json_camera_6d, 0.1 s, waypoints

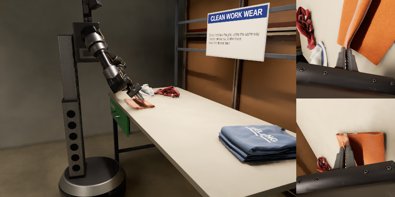R -46 4 1812, 61 68 41, -70 70 -11, 4. L -135 -53 2046, 61 67 41, -70 70 -10, 4. Base. Camera 1340, -1 -97 -24
{"right": {"position": [-0.046, 0.004, 1.812], "rotation": [0.362, 0.226, -0.905, -0.704, 0.702, -0.107], "gripper": 0.004}, "left": {"position": [-0.135, -0.053, 2.046], "rotation": [0.358, 0.224, -0.906, -0.702, 0.704, -0.104], "gripper": 0.004}, "base": [0.000, 0.000, 0.000]}

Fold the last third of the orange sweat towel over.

{"right": {"position": [-0.066, 0.029, 1.808], "rotation": [0.362, 0.224, -0.905, -0.736, 0.664, -0.130], "gripper": 0.000}, "left": {"position": [-0.157, -0.029, 2.043], "rotation": [0.358, 0.228, -0.905, -0.688, 0.720, -0.090], "gripper": 0.000}, "base": [0.000, 0.000, 0.000]}
